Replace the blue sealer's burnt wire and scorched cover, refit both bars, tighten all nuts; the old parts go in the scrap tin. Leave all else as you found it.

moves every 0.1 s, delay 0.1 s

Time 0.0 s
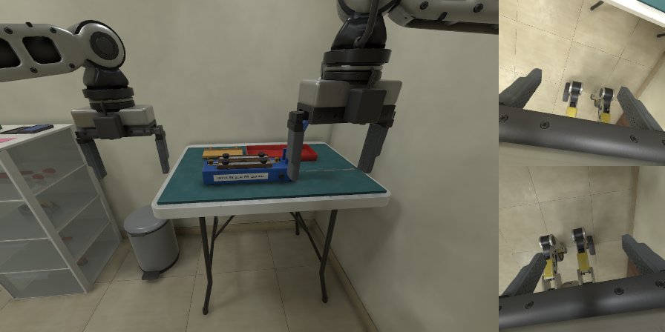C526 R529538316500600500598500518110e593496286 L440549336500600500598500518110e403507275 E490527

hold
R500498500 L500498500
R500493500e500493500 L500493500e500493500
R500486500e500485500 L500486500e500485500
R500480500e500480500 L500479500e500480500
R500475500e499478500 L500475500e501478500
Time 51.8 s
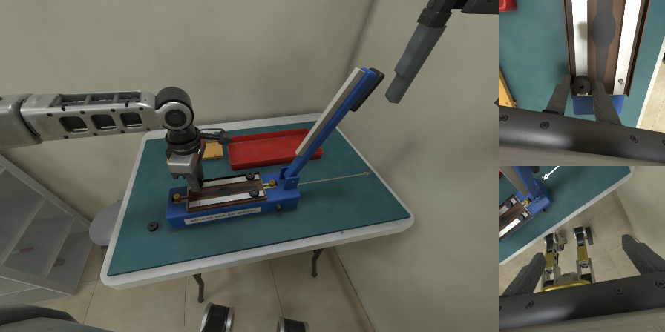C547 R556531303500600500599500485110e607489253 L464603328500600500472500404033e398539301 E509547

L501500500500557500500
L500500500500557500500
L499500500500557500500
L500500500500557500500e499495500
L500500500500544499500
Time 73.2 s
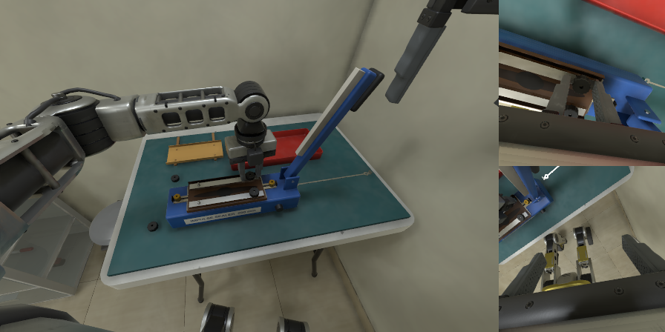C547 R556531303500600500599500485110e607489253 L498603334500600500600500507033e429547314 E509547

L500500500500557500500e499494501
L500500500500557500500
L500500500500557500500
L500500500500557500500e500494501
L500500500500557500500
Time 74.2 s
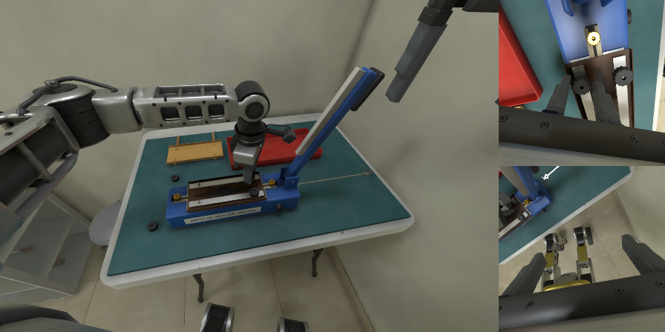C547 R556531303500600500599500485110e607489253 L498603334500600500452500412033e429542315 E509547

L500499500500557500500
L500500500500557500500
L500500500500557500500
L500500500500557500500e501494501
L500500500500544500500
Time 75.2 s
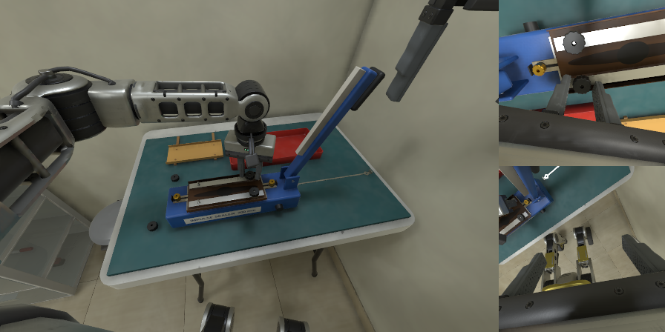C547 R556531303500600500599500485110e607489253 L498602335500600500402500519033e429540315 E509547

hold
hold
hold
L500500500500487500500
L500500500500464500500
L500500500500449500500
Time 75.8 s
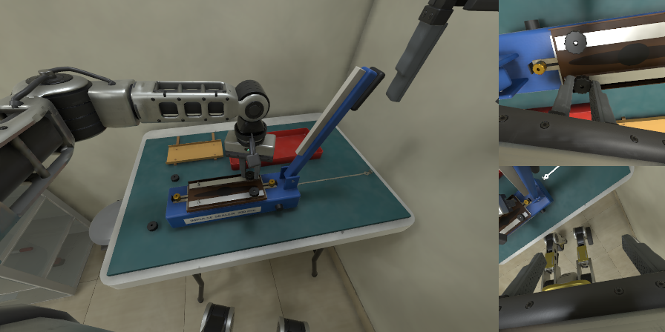C547 R556531303500600500599500485110e607489253 L498602335500600500400500504024e429541315 E509547

L500500500500444499500
L500500500500443499500e500500500
L500501500500443500500
L500501500500443500500
L500500500500443500500
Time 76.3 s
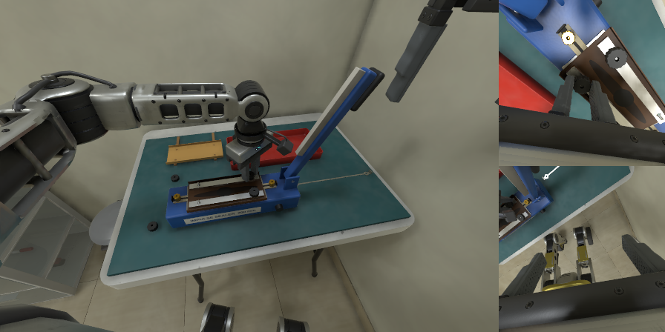C547 R556531303500600500599500485110e607489253 L498602335500600500447500415024e429542315 E509547

L500500500500443500500
L500501500500443500500e501502500
L500501500500443500500
L500500500500443500500
L500500500500443500500
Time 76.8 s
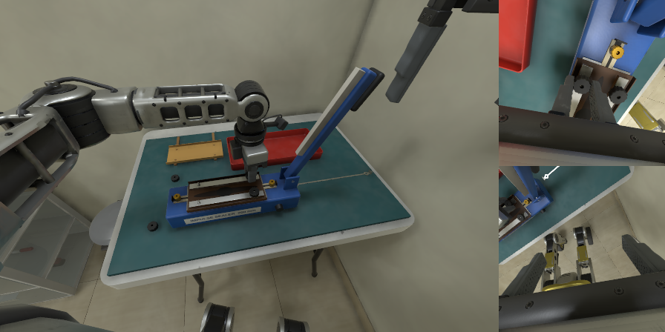C547 R556531303500600500599500485110e607489253 L498602334500600500549500413024e429545315 E509547

L500500500500443500500
L500500500500443500500e501502500
L500500500500443500500
L500500500500443500500
L500500500500443500500
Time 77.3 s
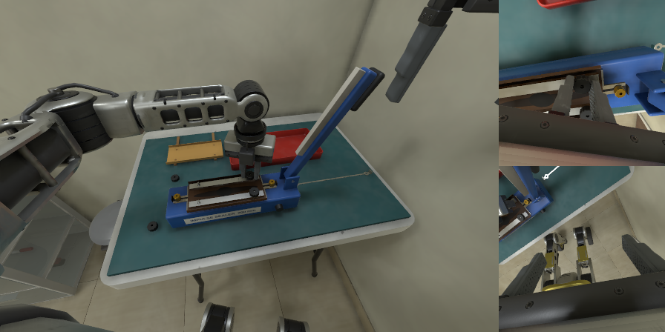C547 R556531303500600500599500485110e607489253 L498602334500600500600500501024e429547314 E509547

L500500500500443500500e502503500
L500500500500443500500
L500500500500443500500
L500500500500443500500
L500500500500455500500e502502500
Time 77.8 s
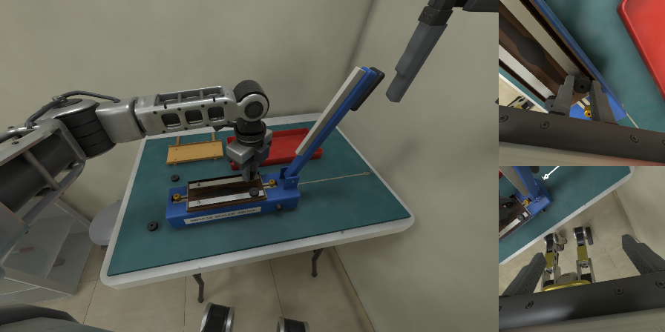C547 R556531303500600500599500485110e607489253 L498602334500600500547500588024e429550314 E509547

L500501500500478500500
hold
hold
L500501500500500500510
L500501500500500500509
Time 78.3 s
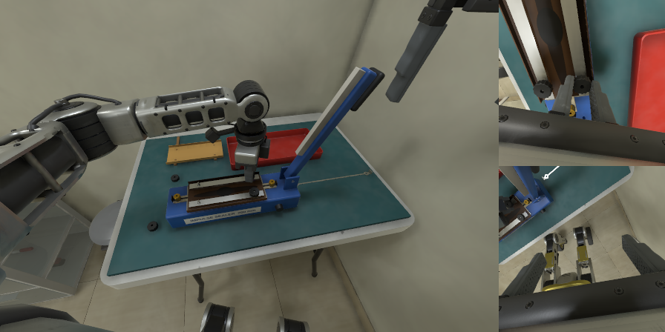C547 R556531303500600500599500485110e607489253 L498602334500600500519500598024e429550314 E509547

hold
hold
L500499500500504500500
L500499500500524500500
L500500500500545500500
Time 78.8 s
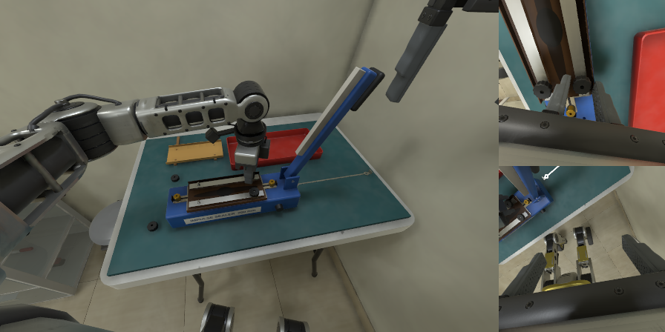C547 R556531303500600500599500485110e607489253 L498602334500600500525500597033e429550314 E509547

L500500500500555500500
L500500500500557500500e501492502
L500500500500557500500
L500500501500557500500
L500500500500557500500
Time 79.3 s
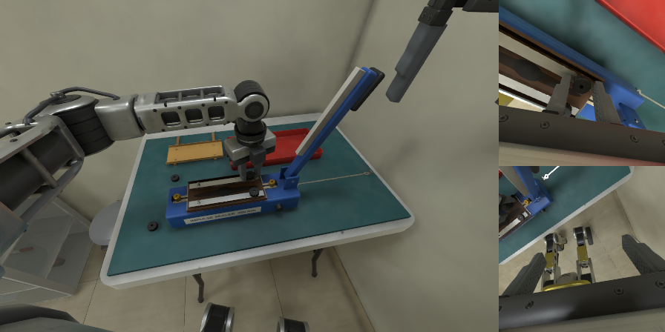C547 R556531303500600500599500485110e607489253 L498602334500600500596500528033e429547314 E509547

L500500500500557500500
L500500500500557500500e500494501
L500500500500557500500
L499500500500557500500
L500500500500557500500
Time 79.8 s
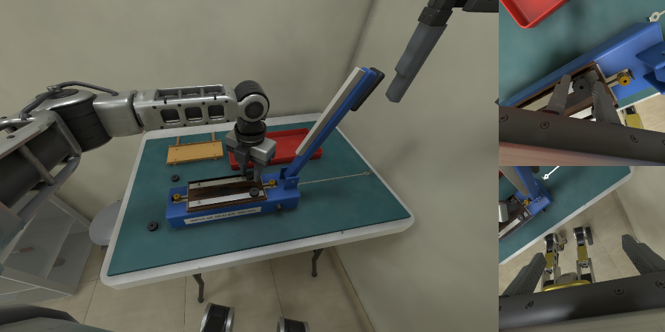C547 R556531303500600500599500485110e607489253 L498603334500600500571500429033e429545315 E509547

L500500500500557500500e500493501
L500500500500557500500
L500499500501557500500
L500500500500557500500
L500500500500557500500
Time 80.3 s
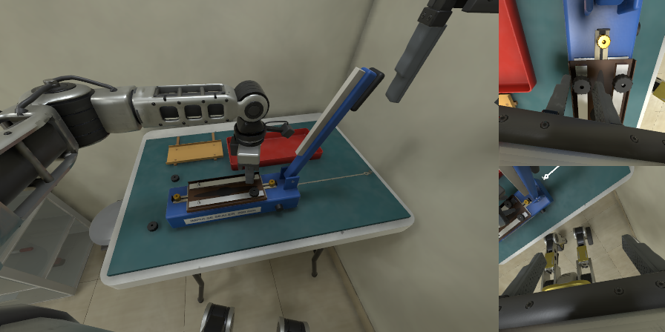C547 R556531303500600500599500485110e607489253 L498602334500600500472500404033e429543315 E509547

L500500500500557500500e501494501
L500500500500557500500
L500500500500557500500
L500500500500557500500
L500500500500553500500
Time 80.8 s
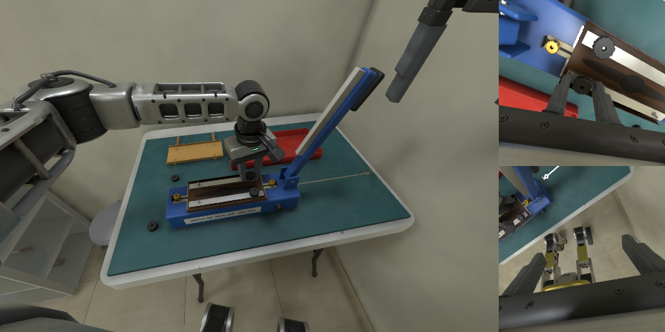C547 R556531303500600500599500485110e607489253 L498602334500600500402500479033e429541315 E509547

L500500500500533500500
hold
hold
L500500500500500500500
hold
L500500500500500500467
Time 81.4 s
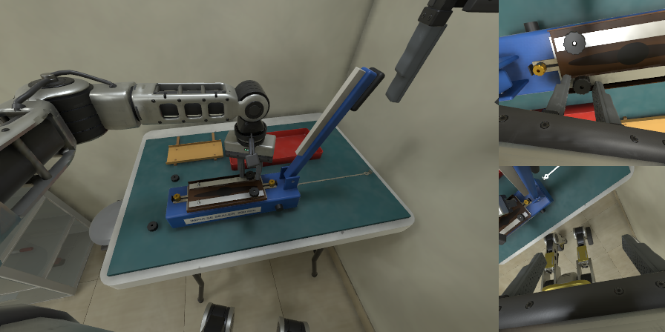C547 R556531303500600500599500485110e607489253 L498602334500600500402500519033e429541315 E509547

hold
hold
hold
L500500500500496500500e499497500
L500500500500476500500e499497500
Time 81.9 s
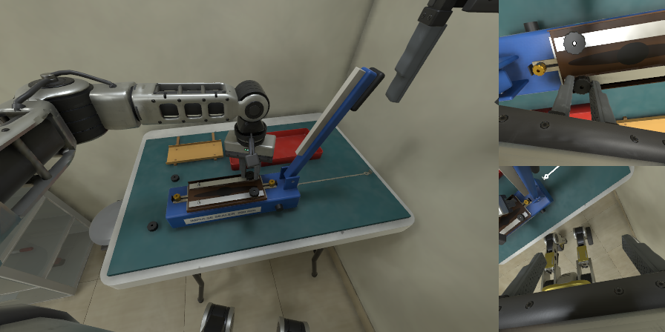C547 R556531303500600500599500485110e607489253 L498602334500600500401500517024e429541315 E509547

L500500500501455500500
L500500500501445500500
L500500500500444500500
L500500500500443500500e501502500
L500500500500443500500
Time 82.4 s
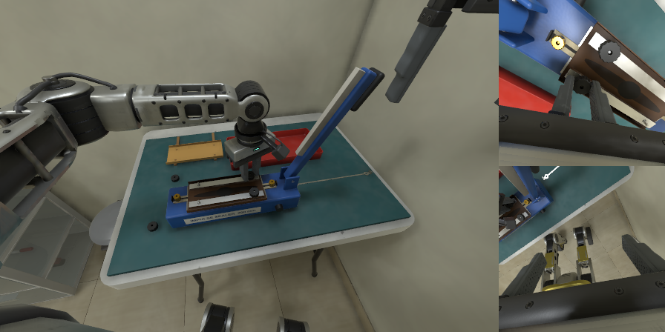C547 R556531303500600500599500485110e607489253 L498603334500600500430500428024e429542315 E509547

L500500500500443500500
L500500500500443500500
L500500500500443500500e500501500
L500500500500443500500
L500500500500443500500
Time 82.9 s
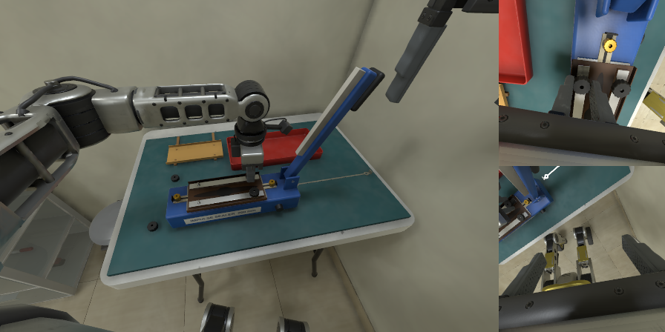C547 R556531303500600500599500485110e607489253 L498602334500600500529500404024e429543315 E509547

L500500500500443500500
L500500500500443500500e501502500
L500500500500443500500
L500500500500443500500
L500500500500443500500
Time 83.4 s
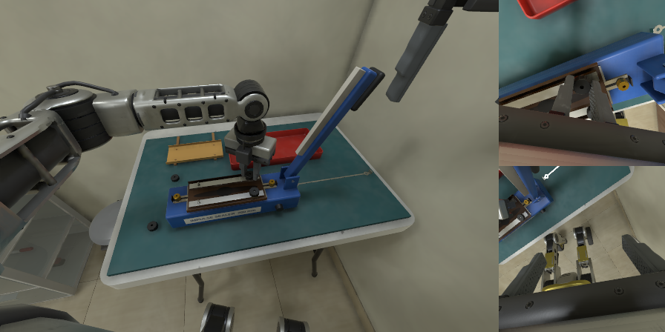C547 R556531303500600500599500485110e607489253 L498602334500600500598500480024e429546314 E509547

L500500500500443500500
L500500500500443500500e501501500
L500500500500443500500
L500500500500443500500
L500500500500443500500
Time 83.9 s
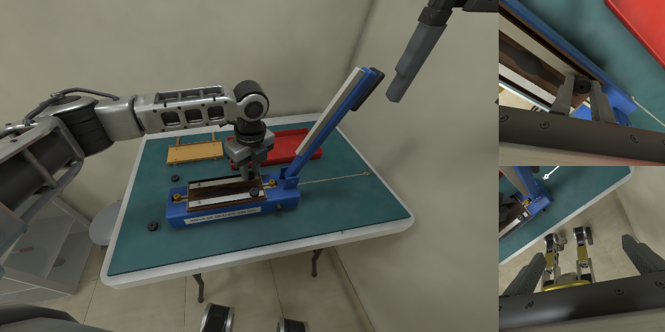C547 R556531303500600500599500485110e607489253 L498602334500600500565500576024e429548314 E509547

L500500500500446500500
L500500500500466500500
hold
hold
L500500500500500500500
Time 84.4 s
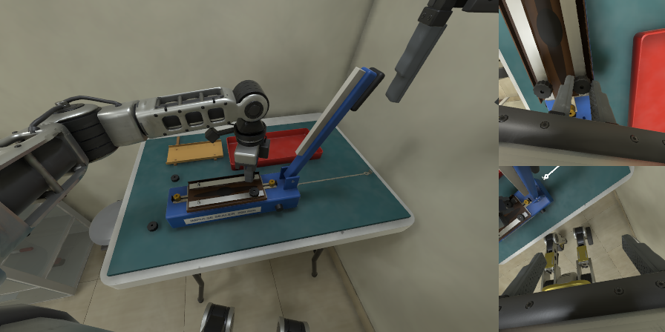C547 R556531303500600500599500485110e607489253 L498602334500600500519500598024e429551313 E509547

L500500500500500500510
L500500500500500500509
hold
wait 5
L500500500500504500500
L500500500500523500500e499495501
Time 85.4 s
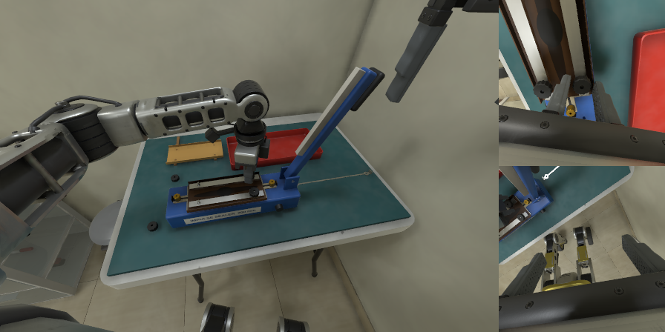C547 R556531303500600500599500485110e607489253 L498602334500600500520500598033e429551314 E509547

L500500500500544500500
L500500500500554500500
L500500500500556500500
L500500500500556500500e501492502
L500500500500556501500
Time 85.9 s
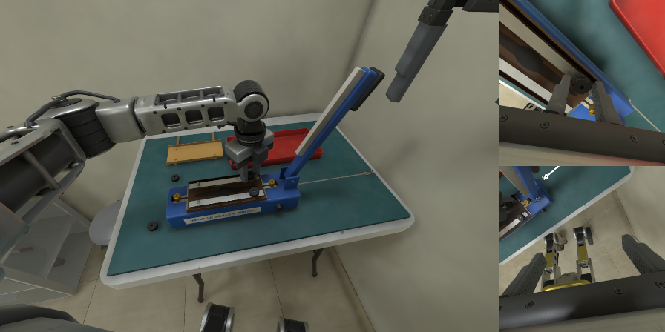C547 R556531303500600500599500485110e607489253 L498602334500600500587500549033e429547314 E509547

L500500500500556501500
L500500500500557500500
L500500500500557500500
L500500500500556500500e500493501
L500500500500556500500
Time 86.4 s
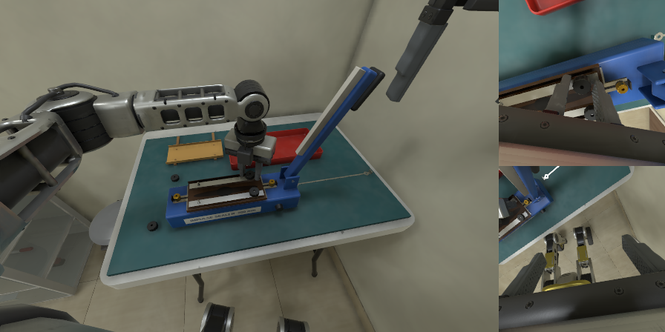C547 R556531303500600500599500485110e607489253 L498602334500600500585500448033e429545315 E509547

L500500500500556500500
L500500500500556500500
L500500500500556500500
L500500500500556500500e501494501
L500500500500557501500
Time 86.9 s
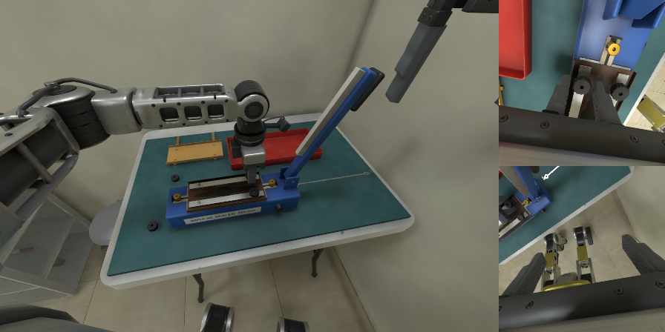C547 R556531303500600500599500485110e607489253 L498602334500600500497500400033e429543315 E509547

L500500500500557500500
L500500500500556500500
L500500500500556500500
L500500500500556500500e501494501
L500500500500556500500
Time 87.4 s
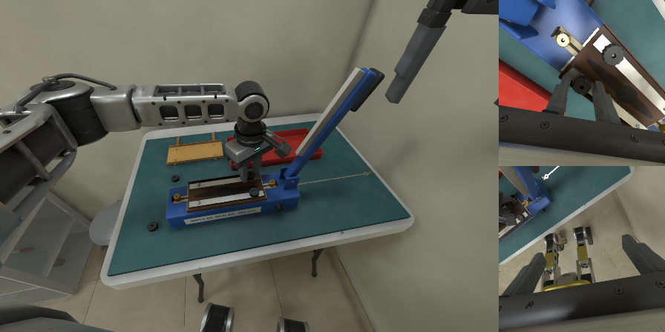C547 R556531303500600500599500485110e607489253 L498603334500600500411500454033e429541315 E509547

L500500500500556500500
L500499500500556500500
L500499500500556500500
L500500500500557500500e499497500
L500500500500553500500
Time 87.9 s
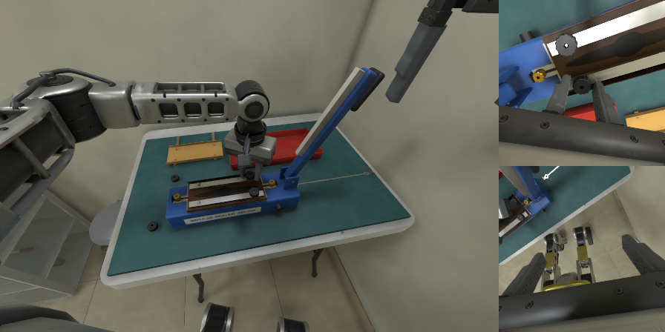C547 R556531303500600500599500485110e607489253 L498602334500600500416500554033e429540315 E509547

L500500500500533500500
hold
hold
hold
L500500500500500500467
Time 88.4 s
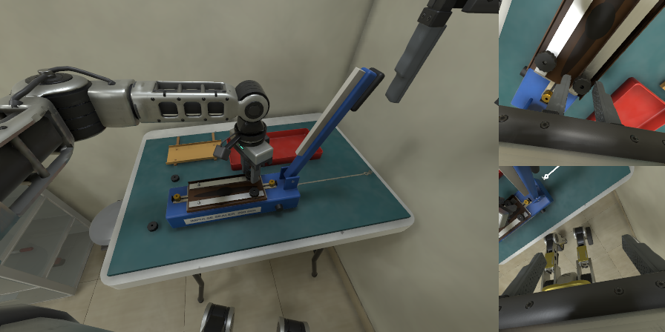C547 R556531303500600500599500485110e607489253 L498602334500600500444500583033e429540315 E509547

hold
hold
hold
L500500500500487500500
L500500500500465500500e499498500
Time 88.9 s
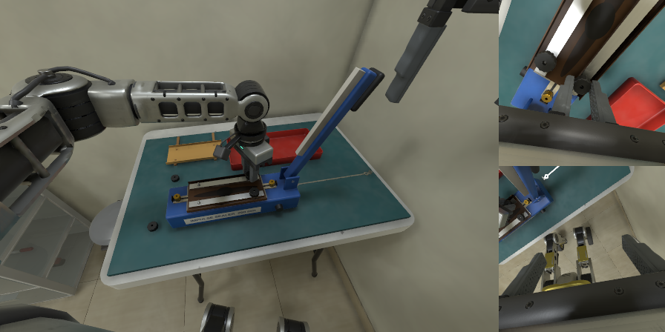C547 R556531303500600500599500485110e607489253 L498602334500600500438500578024e429540315 E509547

L500500500500449499500
L500500500500444499500
L500500500500444500500
L500500500500444500500
L500500500500444500500e501502500
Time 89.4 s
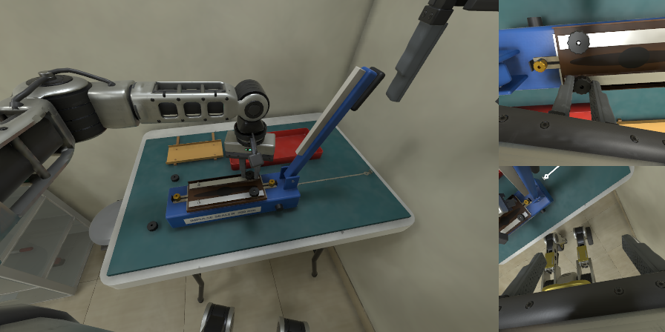C547 R556531303500600500599500485110e607489253 L498602334500600500401500489024e429541315 E509547

L500500500500444500500
L500500500500444500500
L500500500500443500500e501502500
L500500500500443500500
L500500500500444500500
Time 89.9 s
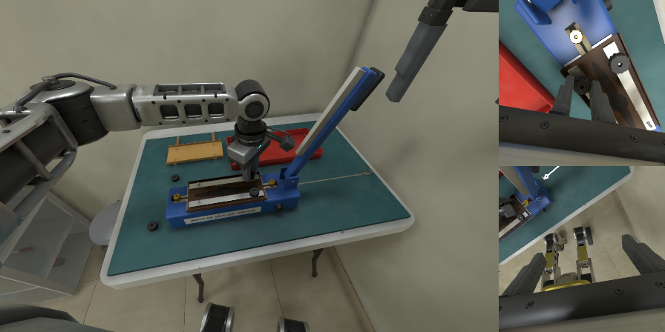C547 R556531303500600500599500485110e607489253 L498602334500600500461500408024e429542315 E509547

L500500500500444500500e501502500
L500500500500444500500
L500500500500444500500
L500500500500443500500
L500500500500443500500e501502500
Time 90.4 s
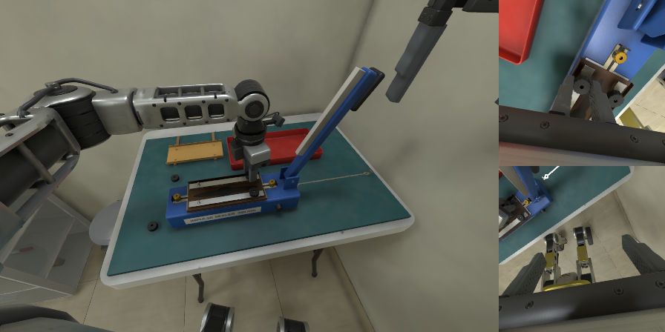C547 R556531303500600500599500485110e607489253 L498602334500600500561500420024e429545315 E509547

L500500500500444500500
L500500500500444500500
L500500500500444500500
L500500500500444500500e501502500
L500500500500443500500
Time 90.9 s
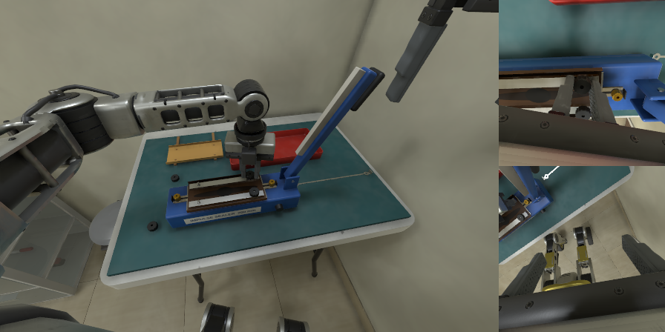C547 R556531303500600500599500485110e607489253 L498602334500600500599500513024e429546314 E509547

L500500500500443500500
L500500500500444500500
L500499500500444500500e500504499
L500499500500444500500
L500499500500456500500
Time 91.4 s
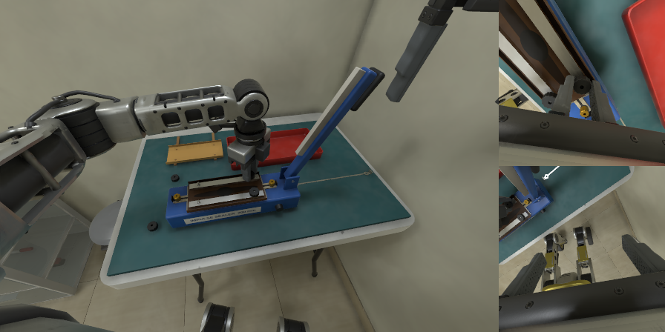C547 R556531303500600500599500485110e607489253 L498602335500600500537500593024e429549314 E509547

L500500500500479500500
hold
hold
L500494500500500500500
L499488501500502500500
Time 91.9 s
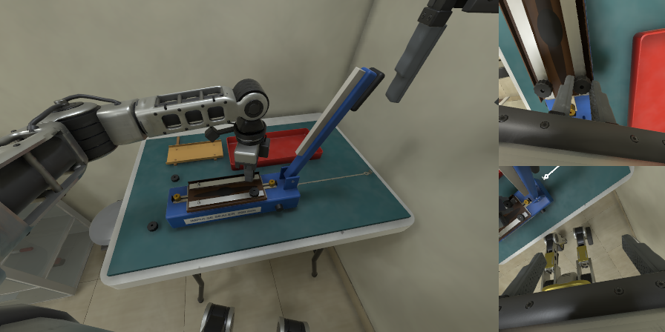C547 R556531303500600500599500485110e607489253 L498601334500600500519500598024e429550314 E509547

L493485505500512500500
L485486510500525500500e489488500
L477495515500538500500e483489498
L472506517500547500500
L469512517500550500500
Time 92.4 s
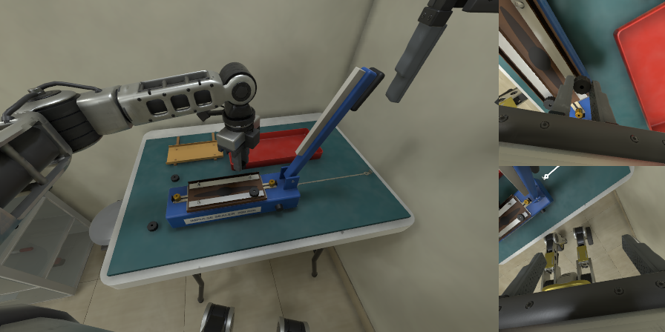C547 R556531303500600500599500485110e607489253 L489597340500600500566500575024e422545313 E509547

L469515516500551501500
L470516515500552501500
L470517514500552500500e483500493
L470518514500552500500e484500493
L471519514500552500500e486501493
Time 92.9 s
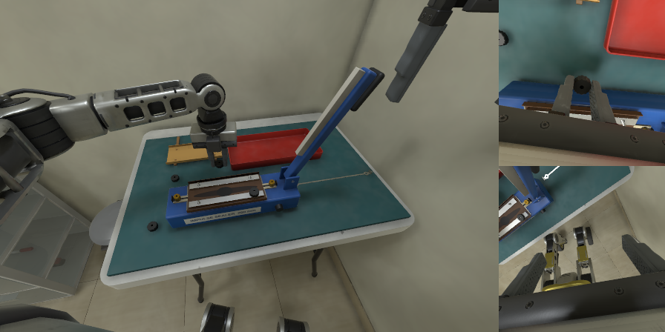C547 R556531303500600500599500485110e607489253 L472606349500600500599500488024e412546309 E509547

L472521512500550500500
L475522511500544500500
L483525508501529500500
L492526504501515500500
L498521501
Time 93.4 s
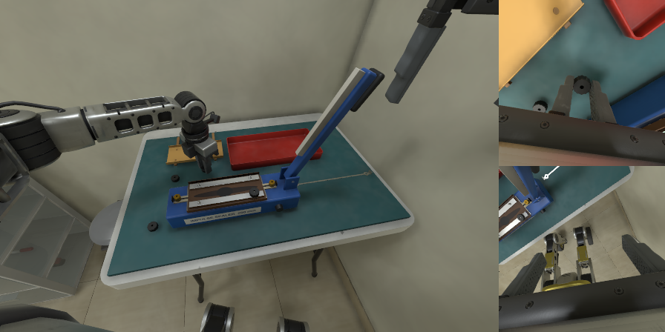C547 R556531303500600500599500485110e607489253 L462619353500600500571500430024e409550306 E509547

L500515500
L500508500500500500500
hold
hold
L501500500500500500513
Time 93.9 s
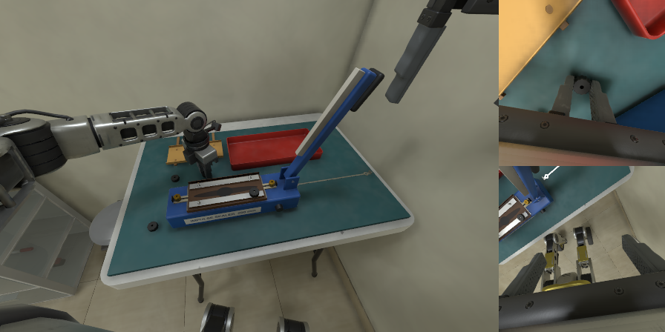C547 R556531303500600500599500485110e607489253 L461623353500600500571500429024e409552306 E509547

hold
hold
L500500500
L500497500
L500490500
L501478499500504500500
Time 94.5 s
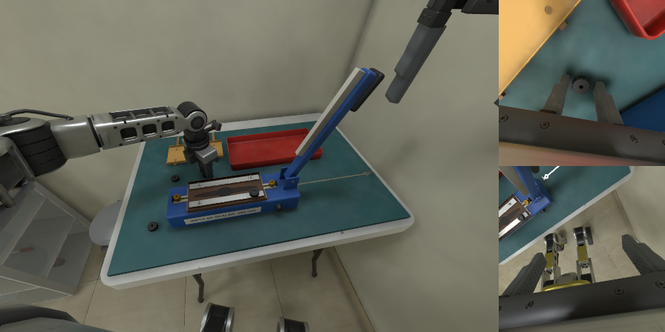C547 R556531303500600500599500485110e607489253 L462621353500600500571500429037e409551306 E509547

L504466497500510500500
L510462493500524500500e499482504
L517468488500542500500e502482505
L522475484500553501500
L523479483500556501500
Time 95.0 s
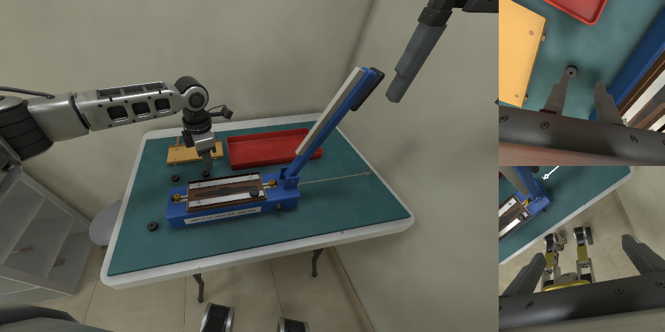C547 R556531303500600500599500485110e607489253 L469604349500600501520501402037e409543308 E509547

L523482483499556500500
L524486482499556500500
L524490481500556500500e511492506
L524493480500556500500
L524496479500556500500
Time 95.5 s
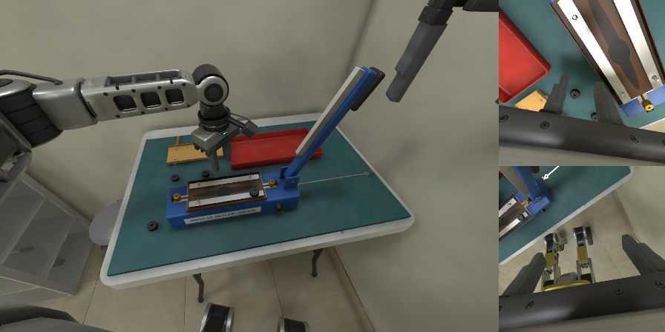C547 R556531303500600500599500485110e607489253 L481597338500600501424500435037e415539311 E509547

L525499478500557500500
L525500478500557500500
L524501478499556500500e518497506
L523501478499553500500
L522500480500549500500
